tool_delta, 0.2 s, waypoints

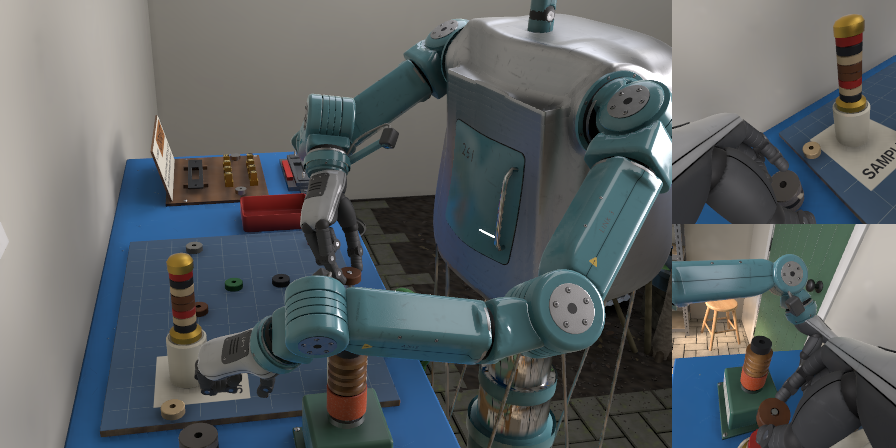R 22 486 888, 36 91 -22, -52 0 -85, 17, tips 15 24 124, 15 67 125, 7 45 63. L -117 590 763, 1 91 42, 100 0 -2, 31, tips 15 -15 124, 15 -78 125, 6 -43 74. Base. Camera 696, 1 42 91, 100 -1 0

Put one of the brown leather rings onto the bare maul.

R488500527500500500485t501506499i501494499m500500500 L500500500500500500501t500500500i500500500m500500500
